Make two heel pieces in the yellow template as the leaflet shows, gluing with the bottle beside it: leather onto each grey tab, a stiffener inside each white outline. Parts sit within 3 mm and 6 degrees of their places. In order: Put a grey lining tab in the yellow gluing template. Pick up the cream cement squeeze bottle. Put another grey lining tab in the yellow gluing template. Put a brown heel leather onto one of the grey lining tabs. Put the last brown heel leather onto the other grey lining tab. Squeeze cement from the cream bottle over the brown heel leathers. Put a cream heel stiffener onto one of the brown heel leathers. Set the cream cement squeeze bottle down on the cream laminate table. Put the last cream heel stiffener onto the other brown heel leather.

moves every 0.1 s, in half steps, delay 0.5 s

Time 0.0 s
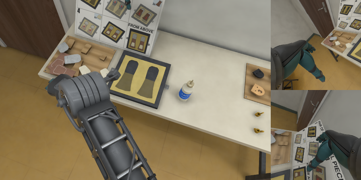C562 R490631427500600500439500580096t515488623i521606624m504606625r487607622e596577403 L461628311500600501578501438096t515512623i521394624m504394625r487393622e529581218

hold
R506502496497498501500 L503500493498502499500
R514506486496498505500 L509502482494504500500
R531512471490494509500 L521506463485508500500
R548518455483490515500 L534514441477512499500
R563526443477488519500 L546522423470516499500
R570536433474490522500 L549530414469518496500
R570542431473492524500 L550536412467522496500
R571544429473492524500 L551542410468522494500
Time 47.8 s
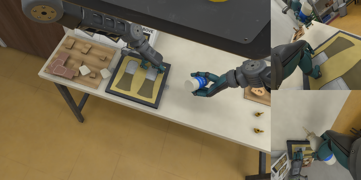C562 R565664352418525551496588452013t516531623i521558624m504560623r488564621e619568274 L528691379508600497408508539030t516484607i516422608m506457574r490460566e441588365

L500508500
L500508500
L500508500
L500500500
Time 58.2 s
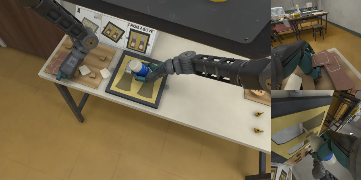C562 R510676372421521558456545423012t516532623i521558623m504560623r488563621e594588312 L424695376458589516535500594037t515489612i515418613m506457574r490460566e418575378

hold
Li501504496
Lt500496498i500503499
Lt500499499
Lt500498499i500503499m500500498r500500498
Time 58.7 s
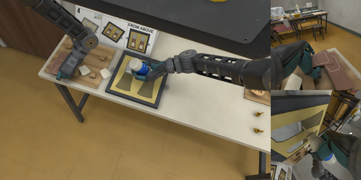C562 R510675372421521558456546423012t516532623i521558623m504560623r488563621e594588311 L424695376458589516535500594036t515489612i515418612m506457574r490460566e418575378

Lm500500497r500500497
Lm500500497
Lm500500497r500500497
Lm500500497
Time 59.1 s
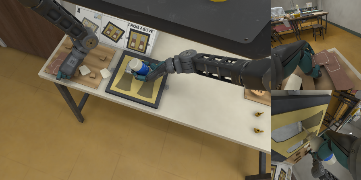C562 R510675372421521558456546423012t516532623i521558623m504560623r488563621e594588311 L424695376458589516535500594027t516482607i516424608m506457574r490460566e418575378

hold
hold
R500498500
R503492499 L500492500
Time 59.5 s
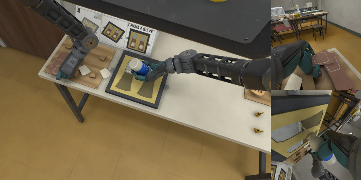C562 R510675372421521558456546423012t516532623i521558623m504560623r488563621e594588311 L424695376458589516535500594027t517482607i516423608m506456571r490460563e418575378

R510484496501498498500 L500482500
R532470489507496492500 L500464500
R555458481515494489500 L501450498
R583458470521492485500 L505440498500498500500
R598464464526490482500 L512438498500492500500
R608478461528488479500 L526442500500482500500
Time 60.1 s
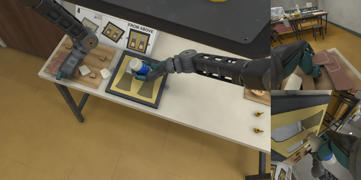C562 R510674372421521558456546423012t516532623i521558623m504560623r488563621e596588311 L424694376458589516535500594027t517482607i516423608m506456569r490460561e416574379

R610488462530488480500 L544450498500474500500
R610496462530488480500 L557466497500466500500
R608498461528488479500 L564480495500460500500
R607498463528488479500 L569492495498458499500
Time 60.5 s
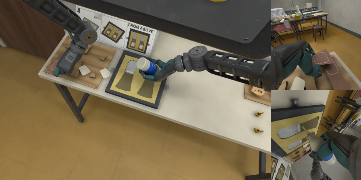C562 R523667368420522556464557426012t516532623i521558623m504560623r488563621e612581302 L425684376458589515534500594027t517482607i516423608m506456569r490460561e409568380

R602496465527490481500 L569498495498458499500
R583498469521492485500 L567500494500458500500
R558498478515494489500 L565500494501458498500
R530500490 L564500497501458498500
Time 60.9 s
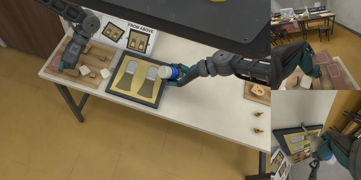C562 R545664360419523554480576438012t516532623i521558623m504560623r488563621e625571293 L434675375456589507516500599027t517482607i516423608m506456569r490460561e407566381

R510500496503498497500 L564500497501460498500
L566500496500460500500
L565502494500458500500
L564504495501458498500
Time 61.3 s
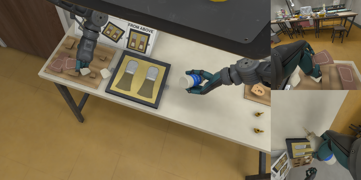C562 R563664354418524552494587450012t516532623i521558623m504560623r488563621e631563286 L447674373456590494486500599027t517482607i516423608m506456569r490460561e411570380

L565508494501458498500
L564514495501460498500
L565520494501458498500
L563524493503458499500
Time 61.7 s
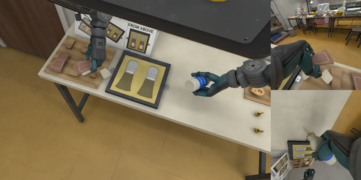C562 R566664353418524552496588453012t516532623i521558623m504560623r488563621e632562286 L461674372460590482459500591027t517482607i516423608m506456569r490460561e414573378

L563526493502458501500
L565528494500460500500
L564530495501460498500
L561530494503460499500
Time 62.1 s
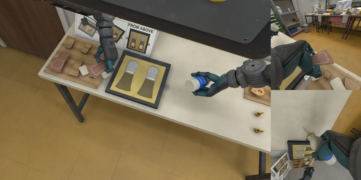C562 R566664353418524552496588453012t516532623i521558623m504560623r488563621e632562286 L472676371466590473437500578027t517482607i516423608m506456569r490460561e416575376

L554530494503464499500
L541526495503472499500
L527522498501482498500
L511516500500492500500
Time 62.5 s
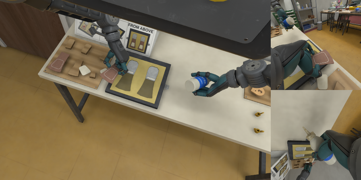C562 R566664353418524552496588453012t516532623i521558623m504560623r488563621e632562286 L487681370476590464416500554027t517482607i516423608m506456569r490460561e423580371

L504510500
hold
hold
hold
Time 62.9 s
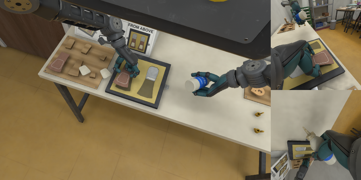C562 R566664353418524552496588453012t516532623i521558623m504560623r488563621e632562286 L497687369486591461406500534027t517482607i516423608m506456569r490460561e427583366

hold
hold
L500502500
L500506500498500499500
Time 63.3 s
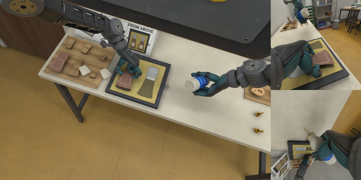C562 R566664353418524552496588453012t516532623i521558623m504560623r488563621e632562286 L498689368486591460405500532027t517482607i516423608m506456569r490460561e428584366

L500512500
L499516502496500499500
L497516501
L497516501497500497500
L498512499
L500510500
hold
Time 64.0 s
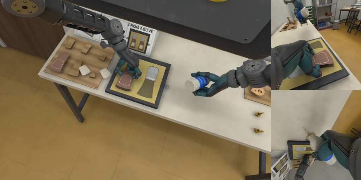C562 R566664353418524552496588453012t516532623i521558623m504560623r488563621e632562286 L498691368487590459405500532027t517482607i516423608m506456569r490460561e431585366

hold
hold
hold
hold
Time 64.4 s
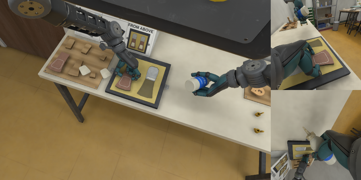C562 R566664353418524552496588453012t516532623i521558623m504560623r488563621e632562286 L498693368488590457405503532027t517482607i516423608m506456569r490460561e433585366

L500498500
L502496501500502500500
L502498501
L502502501
hold
L500502500
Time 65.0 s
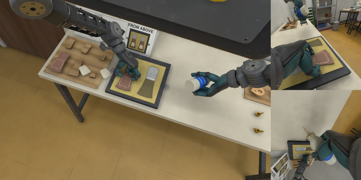C562 R566664353418524552496588453012t516532623i521558623m504560623r488563621e632562286 L498694368488590458405503532027t517482607i516423608m506456569r490460561e433586367

hold
hold
hold
Lt499499500i500502500
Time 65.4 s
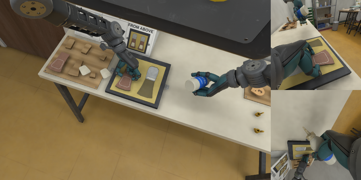C562 R566664353418524552496588453012t516532623i521558623m504560623r488563621e632562286 L498694368488590458406503533027t517482607i516423608m506456569r490460561e434586367

Lt499500500i500501500
Lt500502501i500498501
Lt500503501i499497502
Li500498501
Li500499500
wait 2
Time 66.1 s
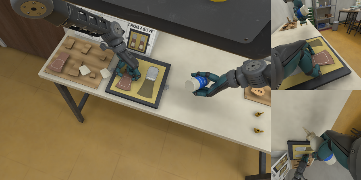C562 R566664353418524552496588453012t516532623i521558623m504560623r488563621e632562286 L498694369488590458406503533027t516482607i516423608m506456569r490460561e434586367

L500492500t499505504i499497504
L500480500t499505505
L498460499m500500501r500500501
L493446497503500503500m500500503r500500503
L480436492509498510500t500499500m500500504e426468503
L465432486513494516500m500500504r500500503
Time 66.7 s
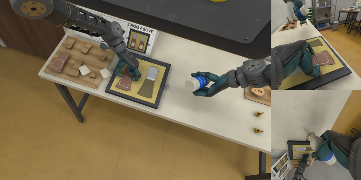C562 R566664353418524552496588453012t516532623i521558623m504560623r488563621e632562286 L498694369488590458406503533031t516484608i516421609m506456569r490460561e433586367

L448430479520492521500
L439436476525492525500
L434450476528490526500m500500501r500500501
L435466479532488523500
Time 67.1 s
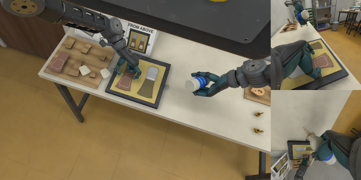C562 R566664353418524552496588453012t516532623i521558623m504560623r488563621e632562286 L497685368486590459405500533037t515489612i515418613m506457570r490460563e423582366

L435482480536488518500
L434494482537488515500
L436500488537488510500
L436500492538490507500
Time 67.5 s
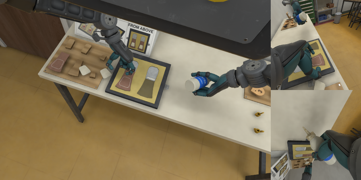C562 R566664353418524552496588453012t516532623i521558623m504560623r488563621e632562286 L486672365474592472405481527036t515488612i515418613m506457574r490460565e406571364

L436500494540492501500
L435502496541496495500
L437502501538500485500
L437500507534506479500
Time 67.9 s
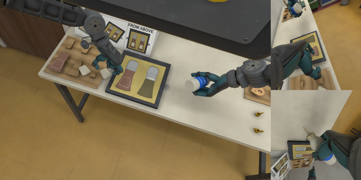C562 R566664353418524552496588453012t516532623i521558623m504560623r488563621e632562286 L473669362464593491407465511036t515488612i515418613m506457574r490460566e396562356

L435500511524512473500
L434502515514516469500
L437502522499520470500
L440504528487524473500
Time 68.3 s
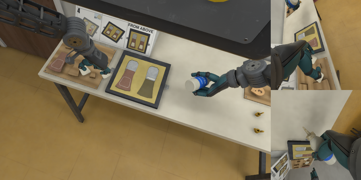C562 R566664353418524552496588453012t516532623i521558623m504560623r488563621e632562286 L460669361465592514407465497036t515488612i515418613m506457574r490460566e389552344

L443508540476524480500
L446514543471522486500
L447520546469520492500e510500616
L449524547467518497500e519512587
